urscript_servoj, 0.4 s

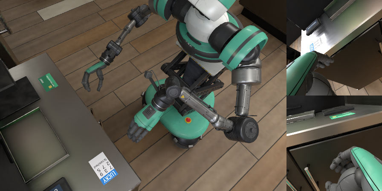R joints 19 42 -19 121 13 -47 89, 588 -167 764, 45 61 -65, 85 -51 11, 29, tips 15 25 124, 21 68 125, 4 69 125, -12 70 122, -27 72 109. L joints 68 44 -40 119 43 -98 49, 556 162 878, 0 0 -100, -100 0 0, 96, tips 15 12 123, 21 -106 124, 4 -106 125, -12 -107 122, -28 -104 102. Torso joints 131. Camera 792 403 1654, -36 -38 -85, -78 62 5
servoj([0.3399, 0.7334, -0.3347, 2.1100, 0.2326, -0.8128, 1.5479]) # right
rq_move(177) # right
set_thumb([0.015, 0.025, 0.124]) # right
set_index([0.021, 0.068, 0.125]) # right
set_middle([0.004, 0.069, 0.125]) # right
set_ring([-0.012, 0.070, 0.122]) # right
set_little([-0.027, 0.072, 0.109]) # right
servoj([1.1932, 0.7643, -0.6988, 2.0797, 0.7561, -1.7097, 0.8481]) # left
rq_move(0) # left
set_thumb([0.015, 0.012, 0.123]) # left
set_index([0.021, -0.106, 0.124]) # left
set_middle([0.004, -0.106, 0.125]) # left
set_ring([-0.012, -0.107, 0.122]) # left
set_little([-0.028, -0.104, 0.102]) # left
set_torso([0.131])

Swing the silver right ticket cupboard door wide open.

servoj([0.2232, 0.3582, -0.2858, 1.9237, -0.1380, -0.5385, 1.7586]) # right
rq_move(173) # right
set_thumb([0.015, 0.024, 0.125]) # right
set_index([0.021, 0.069, 0.126]) # right
servoj([1.1915, 0.7644, -0.6997, 2.0793, 0.7549, -1.7081, 0.8482]) # left
